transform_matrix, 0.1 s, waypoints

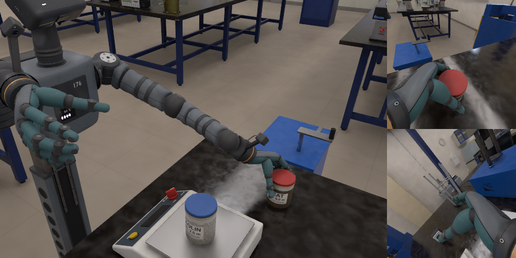R 530 -250 1360, 88 43 -21, 46 -88 9, 96, tips 15 -12 123, 21 106 124, 4 106 125, -13 107 122, -28 104 102. L 701 250 964, 61 -10 -79, -17 -98 0, 96, tips 15 12 123, 21 -105 124, 4 -107 125, -13 -107 122, -29 -104 102. Camera 889 -500 1594, -48 71 -52, 83 56 0
right matrix: 0.142 0.459 0.877 0.530 0.174 -0.884 0.434 -0.250 0.975 0.091 -0.205 1.360; gripper: 0.096; thumb: 0.015 -0.012 0.123; index: 0.021 0.106 0.124; middle: 0.004 0.106 0.125; ring: -0.013 0.107 0.122; little: -0.028 0.104 0.102
left matrix: 0.777 -0.173 0.605 0.701 -0.139 -0.985 -0.104 0.250 0.614 -0.003 -0.789 0.964; gripper: 0.096; thumb: 0.015 0.012 0.123; index: 0.021 -0.105 0.124; middle: 0.004 -0.107 0.125; ring: -0.013 -0.107 0.122; little: -0.029 -0.104 0.102

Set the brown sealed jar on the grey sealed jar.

right matrix: 0.142 0.458 0.877 0.530 0.174 -0.884 0.434 -0.250 0.974 0.091 -0.205 1.360
left matrix: 0.777 -0.173 0.605 0.701 -0.138 -0.985 -0.105 0.250 0.614 -0.002 -0.790 0.965; gripper: 0.093; thumb: 0.015 0.003 0.125; index: 0.021 -0.096 0.125; middle: 0.004 -0.101 0.125; ring: -0.012 -0.101 0.122; little: -0.028 -0.100 0.104
